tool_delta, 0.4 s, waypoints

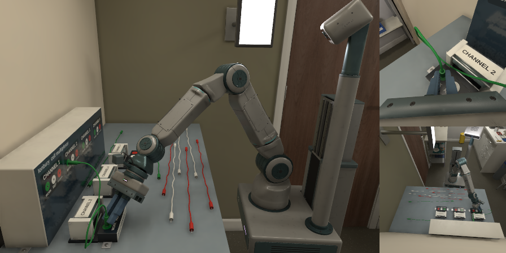R -214 478 619, -45 69 -57, -79 -2 61, 11. Base. Camera 530, 1 32 95, 100 -2 0

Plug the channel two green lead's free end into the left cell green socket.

R486500514500499500490 B500500500
